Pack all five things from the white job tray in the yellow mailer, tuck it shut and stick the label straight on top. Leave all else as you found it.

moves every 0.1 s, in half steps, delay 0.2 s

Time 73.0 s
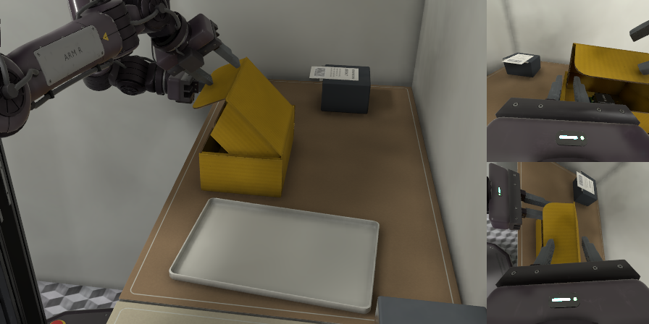C531 R492602509556567549580441488054e428565399 L496618534599507489489497401022e403563588

L553464570504482522500e516460548
L565472553504486524500e522466538
L576484525504500522500e534470532
L586496497504518522500
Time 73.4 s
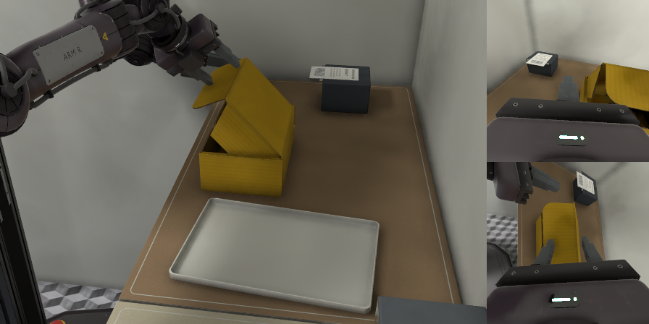C531 R492602509556567549580441488054e428565399 L502611549598521501502499400000e403555599

L592504479504528522500
L594508471504528522500
L594510469502528522500
L594512467502528520500
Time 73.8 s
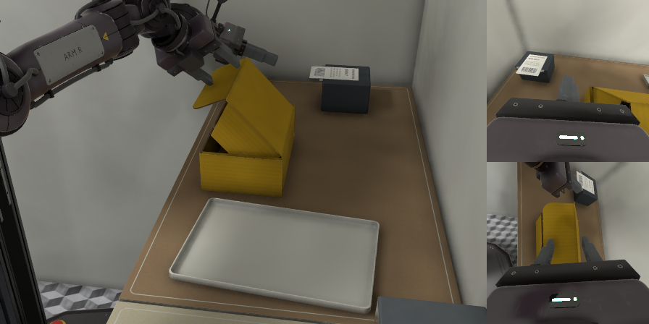C531 R493602509556567549580441488054e428565399 L522611548592537490489502401000e412549604

L586512463502528522500
L570514455502530524500e578496477
L544516458504526526500e572492477
L516518460508520528500
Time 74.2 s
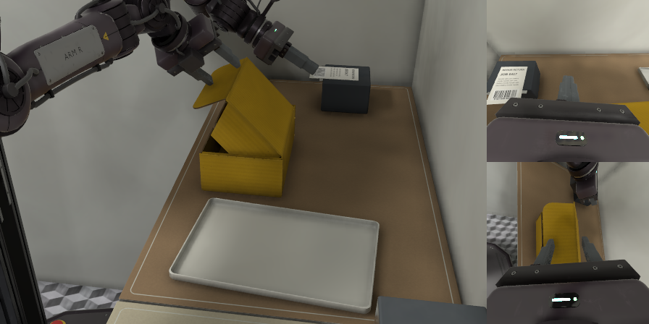C531 R493602509556567549580441488054e428565399 L540614542583550475471501404000e427549602

L496516462510518530500
L486516462510518532500
L478518462508516532500
L474518460508516532500
